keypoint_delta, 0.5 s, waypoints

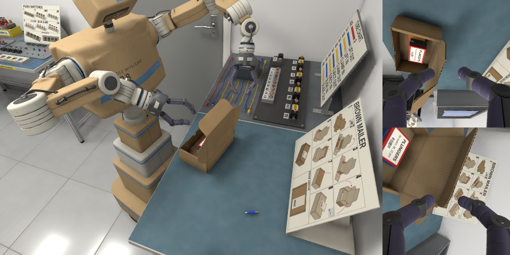R -51 548 634, 86 51 -2, 51 -86 5, 32, tips 0 -24 146, 0 24 146. L 160 573 802, -13 87 -48, 97 1 -25, 31, tips 0 24 146, 0 -23 147. Base. Camera 1643, -5 69 73, 100 8 0

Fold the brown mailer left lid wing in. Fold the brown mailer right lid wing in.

R498455464440546473462571523t500500500i500500500 L500500500505500499496500501t500500500i500500500 B500500500
